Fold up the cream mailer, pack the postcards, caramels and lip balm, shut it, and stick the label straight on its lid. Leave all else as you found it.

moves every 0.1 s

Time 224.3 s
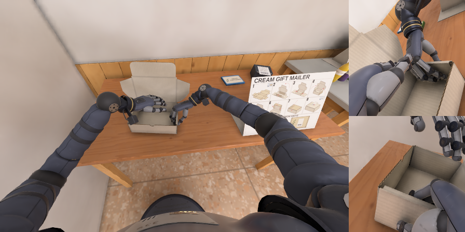C551 R502637350481589458402480503003t518539623i528557625m504557624r488557620l472560609e582588312 L472615345515598514430520432009t559408585i520385619m503384624r483377614l461387594e400607270 E493551

Ri491478490r500497499l501498500 Lt468543499i497564506m503571455r507584457l516575478
Lt470536492i500535498m502531459r504546448l512554458
Rt502536479i492477489 Lt482522493m501506484r501511467l508518463
Li500503499m500502493l503501484
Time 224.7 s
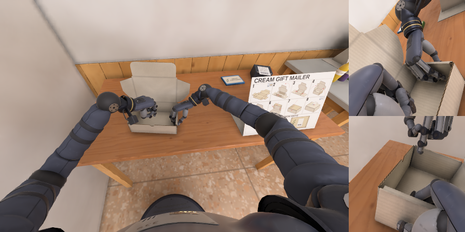C551 R502637350481589458402480503003t517540623i522559626m504558624r488557620l472558609e582588312 L473615345515598514430520432000t525452583i517447626m506456580r490460569l477462564e400607270 E493551

Rt504534480i498477489m501491496r500496498l501499500 Lt497503498m500500495r500500497
L501500501t497502499i500504499
R501505500 L510502498501496499500i501504499m500500498
R501508500t504534480i502479490 L523503494503490498500
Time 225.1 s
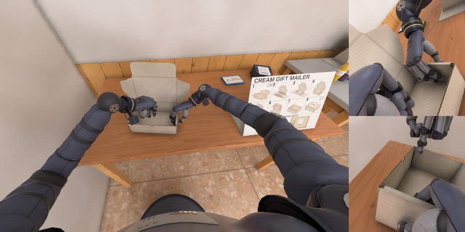C551 R502638350481588457402480502003t516540623i517558625m504558624r488557620l473558609e582588312 L474615345515598515432521430000t521455581i517451625m506456575r490460567l478461560e401608270 E493551

R502509500 L532504492505486497500i500501500
L535505492505484496500
Rt501535480i491477488m500493497 L533506494504485496500
R501508498 L530508496504487497500
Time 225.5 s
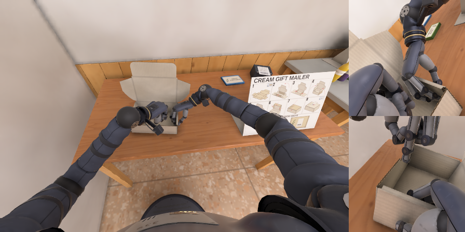C551 R502638351480589460402480503003t518539623i528557625m505557624r488556620l474558609e582588312 L488617342516596525450529419000t521456581i517452624m506457575r490460566l478461560e413618267 E493551

L527511499503488499500
L525514502502489499500e528511496
L518511503502493500500e516505499
L508506502501497500500e506502500
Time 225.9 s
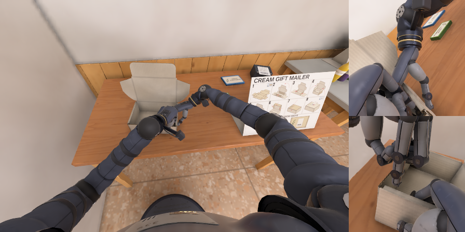C551 R502638350481589459402480502003t517540623i523558625m504557624r488557620l473558609e582589312 L499622342513594531463533413000t521456581i517452624m506457574r490460566l478461560e425623265 E493551

hold
hold
hold
hold
hold
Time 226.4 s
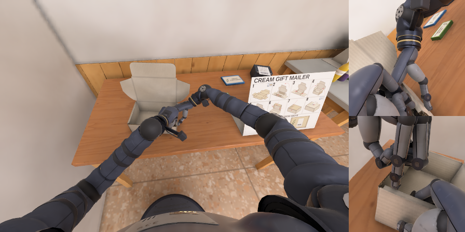C551 R502638350481589459402480502003t517540623i523558625m504557624r488557620l473558609e582588312 L499622342514594531464534413000t521456581i517452624m506457574r490460566l478461560e425623265 E493551

L499501503
hold
hold
hold
L501501502500500501500
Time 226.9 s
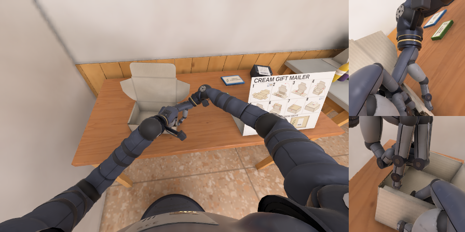C551 R502638350481589459402480502003t517540623i523558625m504557624r488557620l473558609e582588312 L499622342513594531464534413000t521456581i517452624m506457574r490460566l478461560e425623265 E493551

L502502502
L502505501
Rt501534481m500492496r501496498l501499499 L501508501
L500510501
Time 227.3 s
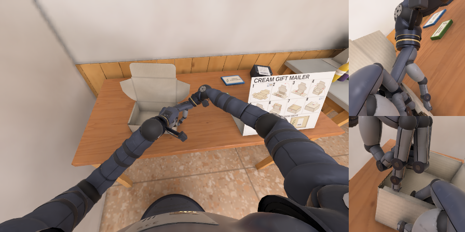C551 R502638350481589460402480502003t516540623i523558625m504557624r488557620l473558609e582589312 L499623342513594532464534413000t521456581i517453624m506457574r490460566l478461560e425623265 E493551

L499513502
Rm501491496l501500500 L499516502
L498519502
L498521502
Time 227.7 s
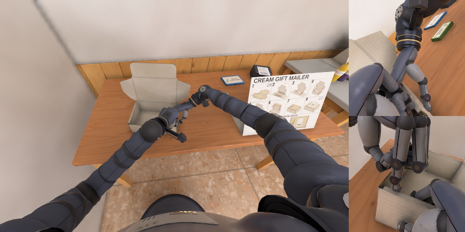C551 R502639351481589460402480502003t516540623i523558625m504558624r488557620l473558609e582589312 L500623343514593534464537414000t521456581i517452624m506457574r490460566l478461560e425623265 E493551

L498523503i500498501
L498524503497500502500
L498525503
Li500499500
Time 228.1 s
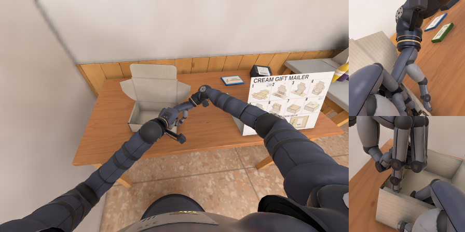C551 R502639351481589459402480503003t516540623i523559625m504558624r488557620l473558609e582589313 L500624343515592535464538415000t521456581i517452625m506457575r490460566l478461560e424624264 E493551

hold
hold
L499516504
L499508503i500501500
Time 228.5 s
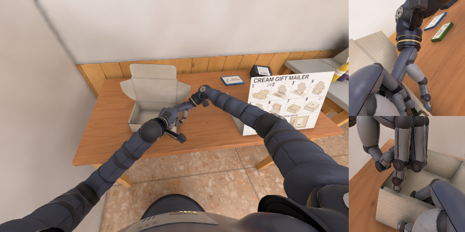C551 R502639351481589459402480502003t516540623i523559625m504558624r488557620l473558609e582589312 L500623343514593533464536414000t521456581i517451625m506457575r490460566l478461560e425623264 E493551

L500500504
L498493503i500503499
L489484500499504501500i500501500
L480481498500510500500
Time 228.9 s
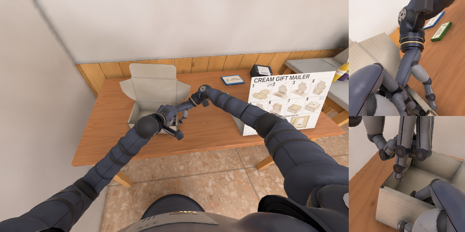C551 R502638350481589459402480502003t516540623i523559625m504558624r488557620l473558609e582589312 L496618342514594531459534415000t521456581i517453624m506457574r490460566l478461560e423622266 E493551

L474486502500513500500
L472492507499515500500i500499500
Rt502533482i497475488m500490495l501500500 L472495510499516501500
L472496511499517501500
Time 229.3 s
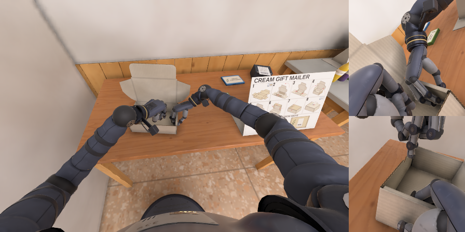C551 R502638350481589459402480502003t516541623i522559625m504558624r488557620l473558609e582589312 L484615344520594526440533427000t521456581i518454624m506457574r490460566l478461560e407614268 E493551

L473497512498517500500i500498501
L473498513498516500500i500498501
L475499514499516500500
L476499514499516501500
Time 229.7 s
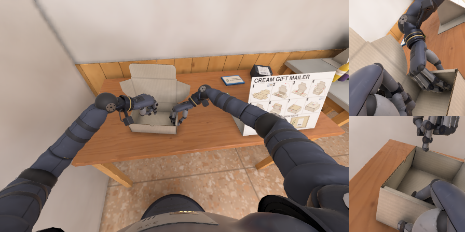C551 R502638350481589459402480502003t516541623i521559626m504558624r488557620l473558609e582589312 L473613349525595519424531443000t521456581i518452625m506457574r490460566l478461560e395604270 E493551

L476500515499517501500
L476501516499517501500
L477501516499516501500
L479500515499515501500
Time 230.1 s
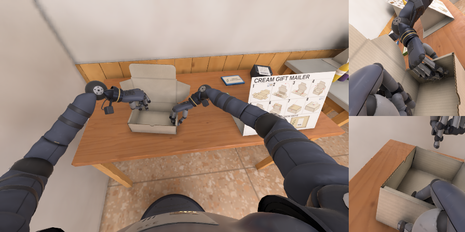C551 R502638350481589459402480502003t516541623i521559626m504558624r488557620l473558609e582589312 L462613355527596512412529463000t521456581i518452625m506457574r490460566l478461560e393597275 E493551

L488500509499510500500
L497501504
Rt502532482i499475488m501489494l499500500
L500501501500500501500
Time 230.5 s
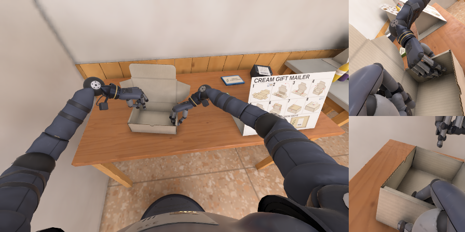C551 R502638350481589459402480502003t516541623i520559625m504558624r488557620l472558609e582589312 L460613356528596510410529469000t521456581i518452625m506457575r490460566l478461560e394596278 E493551

Rt501525488i499481492m501492496r501497499
R501506501t500509497i501494498m500497499r500499500l501500500
R501505501t500499500i501501500m500501500r500501500l501501500
R501504501t500498500i501502500m500502500r500502500l501502500
R501503500t500497500i500503500m500503500r500503500l500503500
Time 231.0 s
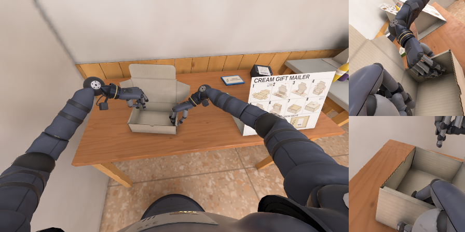C551 R502638350481589459402480502007t516538623i521561626m504560625r488559620l472559609e582589312 L460613356527596510409529469000t521456581i518452625m506457574r490460566l478461560e394596278 E493551

R501502500t500497500i500504500m500504500r500504500l499504500
R501501500t499493500i500505500m500505500r499505501l499505500
R501499501t499493501i500502500m500503500l500507500
R501498501l500506500
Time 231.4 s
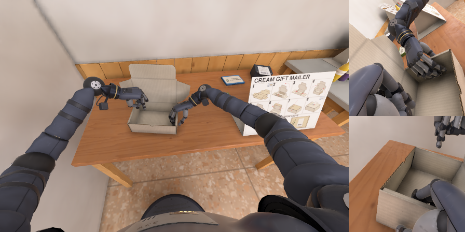C551 R502638350481588457402480503018t515532623i521566626m504564625r488564621l472565609e582588311 L460613356527596510410529469000t521456581i518452625m506457574r490460566l478461560e394596277 E493551

R500497500t500497501r500501501l501505500
R500496500r500501501l502503500
R500497500l501500500
Rl500498500
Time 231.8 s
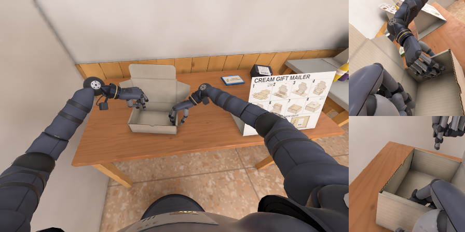C551 R502636350481588456402480504021t515529624i521565626m504564625r487565622l473570609e582588312 L460613356527596510409529469000t521456581i518452625m506457574r490460566l478461560e394596277 E493551

hold
Rl500498500
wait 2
R500499499
R500498497
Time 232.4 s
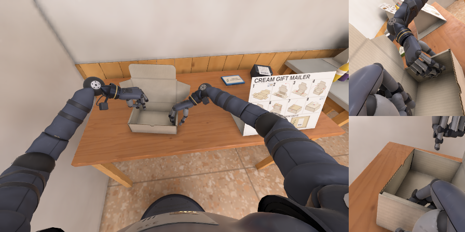C551 R502636349481588456402480504021t515529624i521565626m504564625r487565622l473567609e582588311 L460613356527596510410529469000t521456581i518452625m506457574r490460566l478461560e394596277 E493551

R500498497
hold
hold
R500502500t500501500i500497500m500499501r500498500l500499500 L485495489499495502500
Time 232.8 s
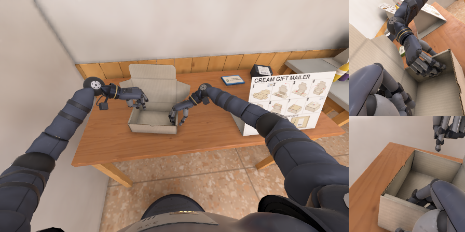C551 R502636349481588456402480504021t515529624i521565626m504564625r487565622l473567609e583588311 L459613355527596510410528468000t521456581i518452625m506457575r490460566l478461560e394596277 E493551

R499503500t500505500i500494500m500496501r500494500l500496500 L469490478498490503500
Ri500494500l500496500 L463487473498488504500
Rt500505500i500494500m500494500r500494500l500496500 L464488474498487504500
Rt500504500m500494500r500496500l500496500 L467491475498487504500
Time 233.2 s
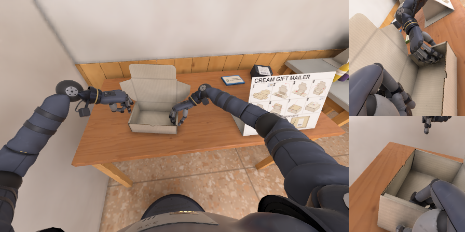C551 R502636349481588456402480504010t515534624i521558626m504559626r487558622l473563609e583588311 L443608344519598511416522450000t521456581i518452625m506457574r490460566l478461560e381592264 E493551

Rt500504500l500496500 L469494475498487503500
Rt500505498i500495498m500499499r500495500l500492500 L470495475497486503500e474480463
Rt501512495i500491496m500498497 L470496475497485503500
Rt501516494i500490496m500497498 L471497476498484503500
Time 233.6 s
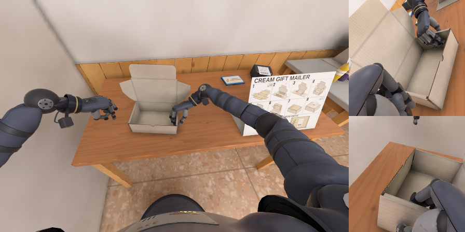C551 R502637349481588456402480504006t515536624i521556625m504556624r487554622l472555609e583588311 L430606333512599512429516432000t521456581i518452625m506457574r490460566l478461560e370584247 E493551

Rt502517493i499490496m500497498r501496498 L474498477498485502500
Rr501496498 L484499486498491501500
Rt501518494i499489497m501497499
Rt501517494i500489496
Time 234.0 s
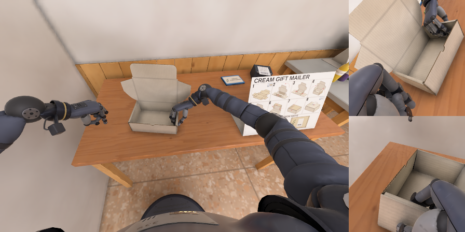C551 R502637349481588456402480504005t516537624i521557626m504556624r488554622l472554609e582588311 L424606328509599511437514424000t521456581i518452625m506457574r490460566l478461560e365576237 E493551

L500500501
hold
R500499499500499500500
R500500500500497500500
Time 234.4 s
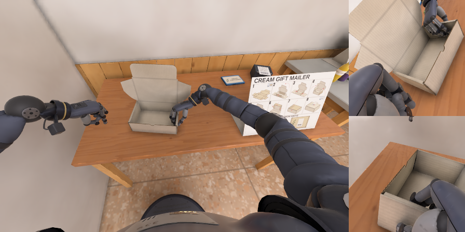C551 R502637349481588455402480502005t516537624i522557626m505556625r488553622l473554609e582588311 L424606328509599511436514424000t521456581i518452625m506457574r490460566l478461560e365576237 E493551

R500500500500496500500
R500500500500495500500
R500499500500493500500
R500499500500493500500
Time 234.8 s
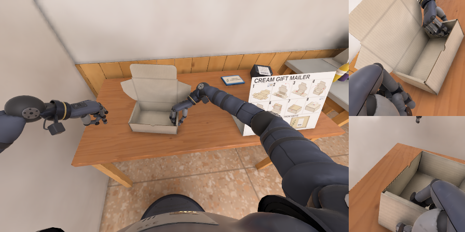C551 R502636349485587454402480494005t517537624i522557626m505555624r488552621l473554609e579588313 L424606328509599511436514424000t521456581i518452625m506457574r490460566l478461560e365576237 E493551

R499499500500493500500
R500500500500494500500
R500500500500496500500
R500500500500498500500
